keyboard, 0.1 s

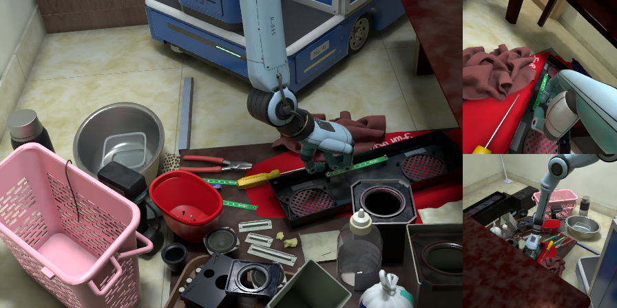R 121 943 1025, 0 100 0, 96 0 28, 4, tips 21 40 128, 22 72 129, 7 52 89, -12 48 79, -25 46 71. Camera 1002, -6 65 76, 100 10 0

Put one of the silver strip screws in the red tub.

> f2
